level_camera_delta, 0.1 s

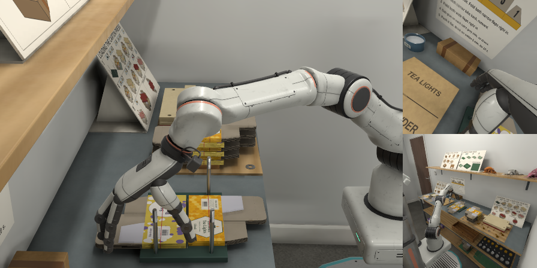R -102 681 944, 12 99 -5, -99 12 -1, 136, tips 21 -19 174, 30 151 176, 5 153 176, -18 153 171, -40 150 144. Base. Camera 759, 0 42 91, 100 -1 0

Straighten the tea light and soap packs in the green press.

R497510499499500501500t500500500r500500499l500501500 B500500500
